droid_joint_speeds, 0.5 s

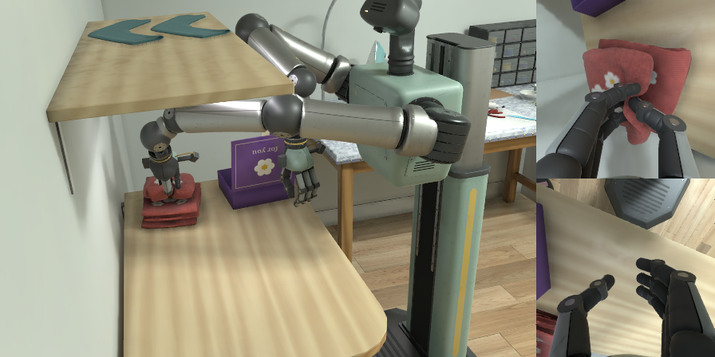R joints 123 15 -102 133 -66 21 94, 333 -27 98, 0 0 -100, -41 91 -1, 30, tips 0 -25 145, 23 23 147, 0 23 146, -23 22 147. L joints 103 -14 -123 36 -36 57 73, 661 -195 116, -10 -57 -82, 13 81 -57, 1, tips 0 12 142, 23 10 142, 0 -6 148, -23 4 144. Torso joints 587. Base. Camera 708 1235 750, -21 -89 -41, -97 25 -5

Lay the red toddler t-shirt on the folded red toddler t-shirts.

[0.00, 0.00, 0.00, 0.00, 0.00, 0.00, 0.00, 0.76, 0.000, 0.000, 0.000, 0.000, 0.000, 0.000, 0.000, 0.000, 0.000, 0.000, 0.000, 0.000, 0.00, 0.03, -0.04, 0.06, -0.03, -0.04, -0.04, 1.00, 0.000, 0.000, 0.000, 0.000, 0.000, 0.000, 0.000, 0.000, 0.000, 0.000, 0.000, 0.000, 0.000, 0.000, 0.000, 0.000]
